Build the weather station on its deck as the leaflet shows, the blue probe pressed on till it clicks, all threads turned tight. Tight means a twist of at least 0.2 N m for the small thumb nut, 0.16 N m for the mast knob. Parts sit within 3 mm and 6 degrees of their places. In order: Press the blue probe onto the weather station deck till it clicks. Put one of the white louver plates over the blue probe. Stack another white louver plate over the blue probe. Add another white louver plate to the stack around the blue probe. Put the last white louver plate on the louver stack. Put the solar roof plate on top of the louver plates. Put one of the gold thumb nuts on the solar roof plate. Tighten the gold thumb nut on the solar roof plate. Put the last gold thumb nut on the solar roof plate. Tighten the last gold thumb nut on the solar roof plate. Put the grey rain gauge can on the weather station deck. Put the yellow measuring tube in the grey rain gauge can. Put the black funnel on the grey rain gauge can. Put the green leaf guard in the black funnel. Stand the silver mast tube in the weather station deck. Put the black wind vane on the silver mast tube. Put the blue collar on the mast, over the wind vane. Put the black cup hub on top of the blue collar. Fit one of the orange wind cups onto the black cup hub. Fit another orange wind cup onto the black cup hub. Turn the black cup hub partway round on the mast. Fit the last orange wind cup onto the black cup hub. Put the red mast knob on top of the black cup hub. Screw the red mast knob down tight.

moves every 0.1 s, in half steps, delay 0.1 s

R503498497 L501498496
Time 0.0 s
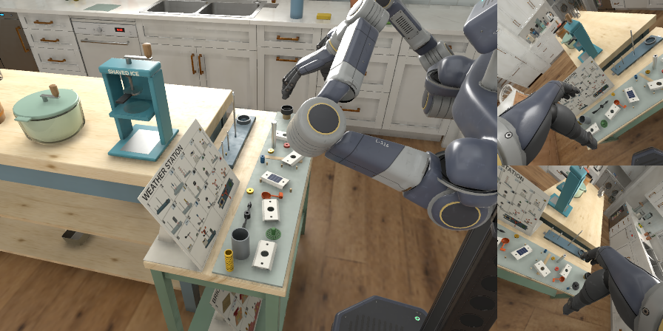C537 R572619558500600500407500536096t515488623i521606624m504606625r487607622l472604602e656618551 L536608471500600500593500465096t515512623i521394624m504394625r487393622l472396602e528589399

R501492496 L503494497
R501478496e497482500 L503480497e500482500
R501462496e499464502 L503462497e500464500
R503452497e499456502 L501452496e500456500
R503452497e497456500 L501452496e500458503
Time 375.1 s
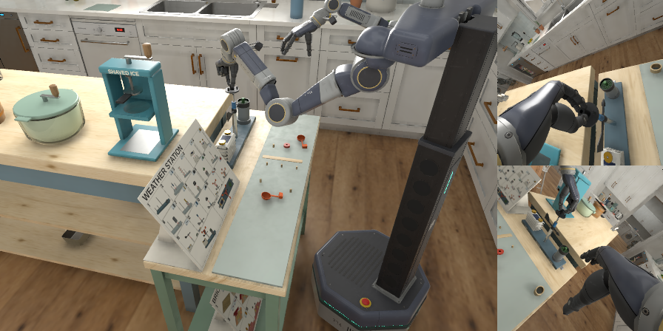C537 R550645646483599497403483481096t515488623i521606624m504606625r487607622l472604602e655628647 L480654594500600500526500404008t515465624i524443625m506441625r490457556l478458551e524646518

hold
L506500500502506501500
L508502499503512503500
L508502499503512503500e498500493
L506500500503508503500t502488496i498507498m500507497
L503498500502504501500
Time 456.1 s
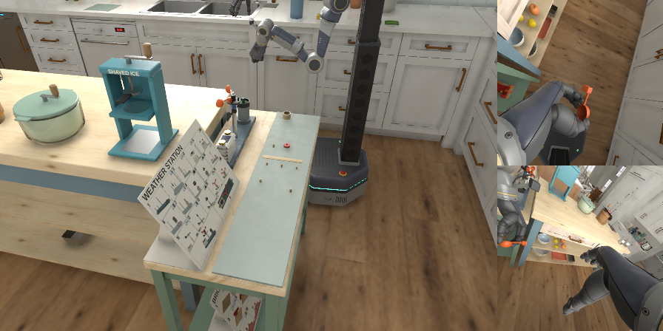C537 R490644804488599488430483430096t515488623i521606624m504606625r487607622l472604602e577627863 L514685749534560573572434520027t515474624i524433626m506431625r490457556l478458551e581677695

B471523476
B466528472
B461532468
B457535464
B454537461
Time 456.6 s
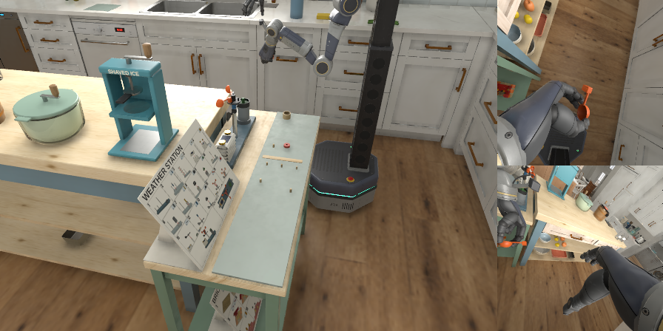C537 R510644800487598489424483437096t515488623i521606624m504606625r487607622l472604602e601627851 L529685744541560569574434513027t515474624i524433626m506431625r490457556l478458551e590677684

B451540459
B448542457
B447544455
B446545454
B446545454
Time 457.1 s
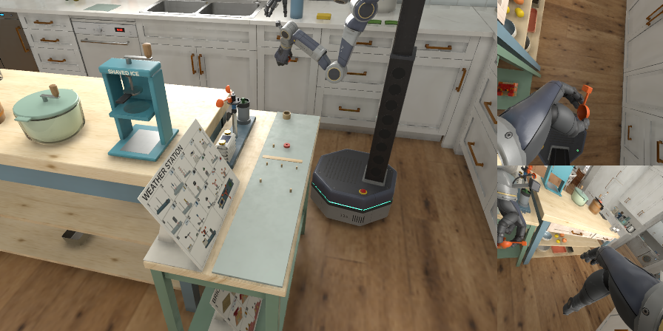C537 R542644791485598491415483450096t515488623i521606624m504606625r487607622l472604602e640627827 L552685733552560562575434502027t515474624i524433626m506431625r490457556l478458551e602677664

B446545454
B448544455
B449542457
B452539460
B455537462
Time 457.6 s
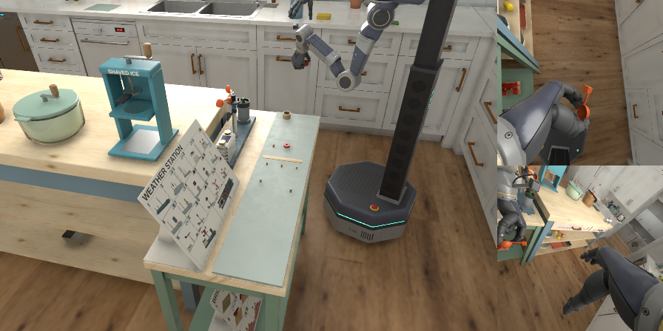C537 R574644775484598494408483465096t515488623i521606624m504606625r487607622l472604602e676627794 L573685716561559552574434489027t515474624i524433626m506431625r490457556l478458551e611677640

B459534465
B463530469
B468525474
B473521478
B479516482
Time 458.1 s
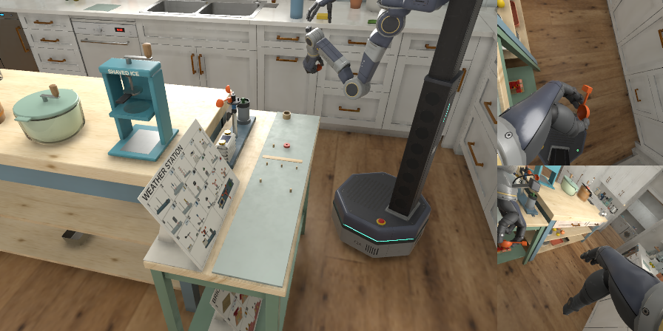C537 R595644760483598496404483477096t515488623i521606624m504606625r487607622l472604602e699627766 L587685702567559544572434479027t515474624i524433626m506431625r490457556l478458551e615677622

B485512487
B491507493
hold
hold
hold
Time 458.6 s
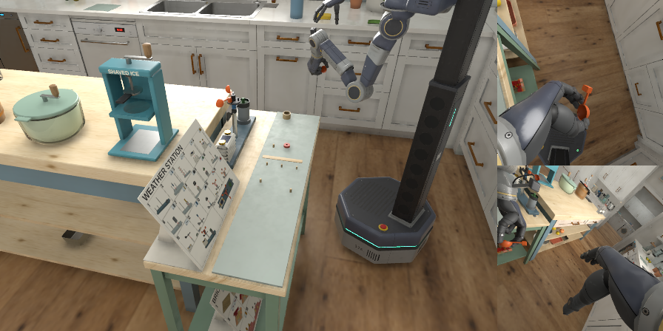C537 R601644755483598497403483481096t515488623i521606624m504606625r487607622l472604602e706627757 L591685697569559541571434476027t515474624i524433626m506431625r490457556l478458551e616677615

hold
hold
hold
hold
hold
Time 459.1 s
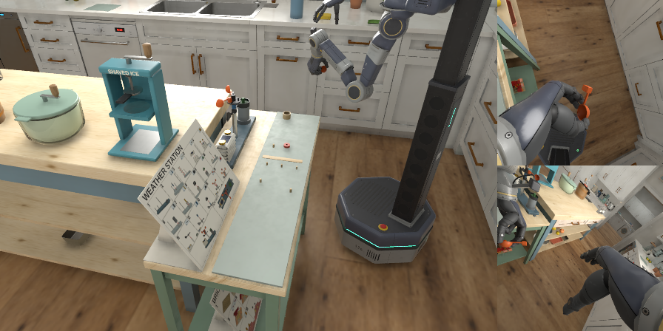C537 R602644755483598497403483481096t515488623i521606624m504606625r487607622l472604602e706627757 L591685697569559541571434476027t515474624i524433626m506431625r490457556l478458551e616677615

hold
B500501500
B498506500
B495514500
B491523500
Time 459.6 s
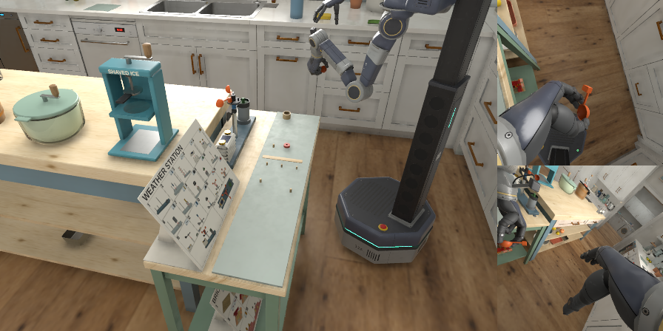C537 R601644755483598497403483481096t515488623i521606624m504606625r487607622l472604602e706627756 L591685697569560541571434477027t515474624i524433626m506431625r490457556l478458551e615677615

B488531500
B485538500
B482545500
B480551500
B479556500
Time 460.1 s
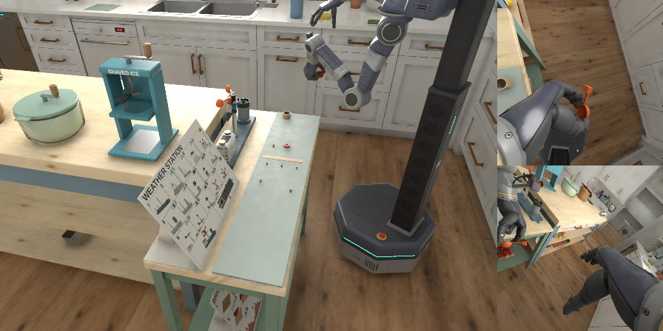C537 R594644737483598497403483481096t515488623i521606624m504606625r487607622l472604602e698627738 L583685679569559541571434476027t515474624i524433626m506431625r490457556l478458551e608677597

B477560500
B476562500
B476564500
B476564500
B475563500
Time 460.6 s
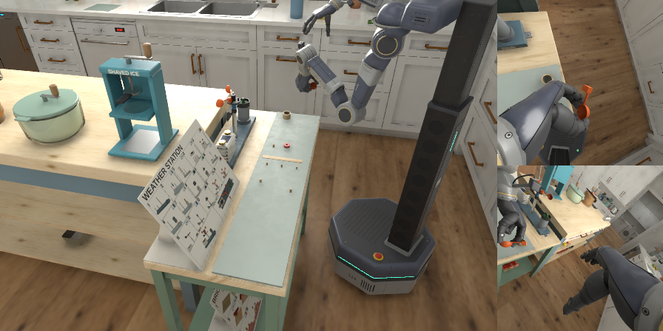C537 R580644704483598497403483481096t515488623i521606624m504606625r487607622l472604602e684627706 L569685646569559541571434476027t515474624i524433626m506431625r490457556l478458551e594677564

B476561500
B478558500
B480553500
B482547500
B484541500
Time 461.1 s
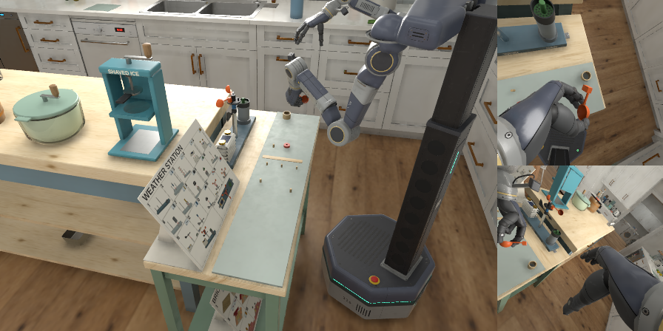C537 R566644671483599497403483481096t515488623i521606624m504606625r487607622l472604602e671627673 L556685613569559541571434476027t515474624i524433626m506431625r490457556l478458551e581677532

B487534500
B490527500
B493518500
B496510500
hold
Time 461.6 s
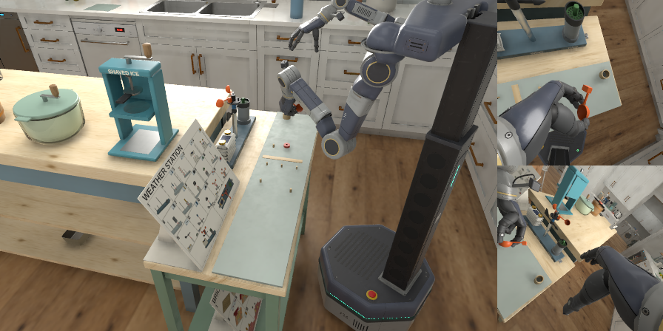C537 R559644654483599497403483481096t515488623i521606624m504606625r487607622l472604602e664627656 L548685596569559541571434476027t515474624i524433626m506431625r490457556l478458551e573677515

hold
hold
hold
hold
hold
